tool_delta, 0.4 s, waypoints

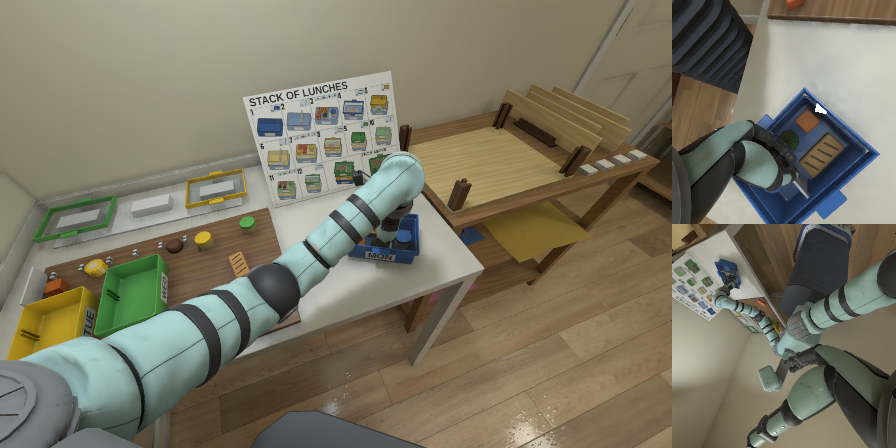R 456 -61 -127, -69 -41 59, -58 80 -12, 81, tips 13 -10 103, 18 89 104, 3 90 105. L 96 497 431, 11 71 70, 10 -71 70, 3, tips 12 -31 104, 20 -48 105, 5 -45 105. Base. Head 16 42. Camera 569, -3 75 66, 100 4 0

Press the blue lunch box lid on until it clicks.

R499500500500500500500 L501493506499500500502t500500500i500500500m500496501 B500500500 E497497
